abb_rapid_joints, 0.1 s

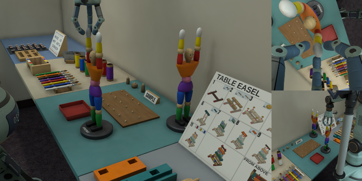R joints -6 -4 113 -1 65 -135, 359 36 398, -1 0 -100, -78 63 0, 31, tips 0 -23 147, 20 12 147, -20 12 147. Torso joints 287. Base. Camera 318 -963 593, 20 90 -40, 98 -20 2
MoveAbsJ [-6.0,-4.2,113.0,-1.0,64.5,-134.5], vmax, fine, tool0;
g_MoveTo 30.6;
Set_thumb [0.0,-23.2,146.6];
Set_index [20.3,11.6,146.6];
Set_middle [-20.2,11.8,146.7];
Set_torso [287.2];
Set_base [0.0,0.0,0.0];

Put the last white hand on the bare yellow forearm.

MoveAbsJ [-6.0,-4.7,111.9,-1.0,66.1,-134.5], vmax, fine, tool0;
g_MoveTo 30.4;
Set_thumb [0.0,-23.3,146.6];
Set_index [20.1,11.6,146.5];
Set_middle [-19.8,11.8,146.8];
Set_base [0.0,-0.2,0.0];
